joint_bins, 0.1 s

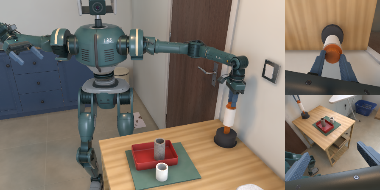R joints 73 103 -48 125 -36 64 -47, 336 -267 457, 35 75 -56, 93 -36 10, 110. L joints 33 87 -27 61 -95 94 -113, 335 695 239, 0 0 -100, -100 -9 0, 32. Torso joints 427. Base. Camera 1453 278 859, -89 -2 -46, -2 100 0

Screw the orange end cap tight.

128 128 128 128 128 128 128 255 128 128 128 128 128 128 128 52 128 128 128 128
